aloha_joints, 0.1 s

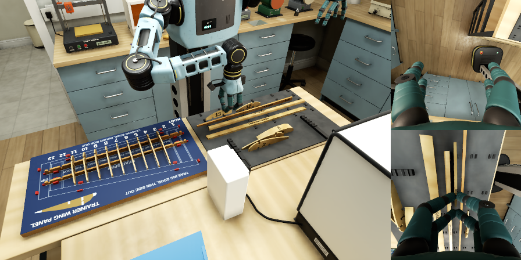R joints 59 44 -71 122 -110 98 83, 379 -127 931, 0 0 -100, -98 18 0, 0, tips 18 -7 130, 19 7 131, -19 4 130, -19 -5 130. L joints 57 115 -47 112 -73 96 -87, 303 506 1110, 0 0 -100, 0 -100 0, 112, tips 19 66 131, 19 -66 131, -19 -66 131, -19 66 131. Torso joints 732. Base. Camera 946 -637 1482, -64 40 -66, 55 83 -3
[0.989, 2.008, -0.814, 1.948, -1.269, 1.683, -1.523, 1.00, 0.019, 0.066, 0.131, 0.019, -0.066, 0.131, -0.019, -0.066, 0.131, -0.019, 0.066, 0.131, 1.038, 0.771, -1.244, 2.123, -1.923, 1.711, 1.444, 0.00, 0.018, -0.007, 0.130, 0.019, 0.007, 0.131, -0.019, 0.004, 0.130, -0.019, -0.005, 0.130, 0.732, 0.000, 0.000, 0.000]

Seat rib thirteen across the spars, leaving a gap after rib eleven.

[0.990, 2.009, -0.813, 1.950, -1.268, 1.683, -1.521, 1.00, 0.019, 0.066, 0.131, 0.019, -0.066, 0.131, -0.019, -0.066, 0.131, -0.019, 0.066, 0.131, 1.063, 0.855, -1.199, 2.181, -1.854, 1.734, 1.346, 0.00, 0.018, 0.014, 0.118, 0.019, -0.024, 0.109, -0.019, -0.025, 0.109, -0.019, 0.024, 0.109, 0.732, 0.000, 0.000, 0.000]
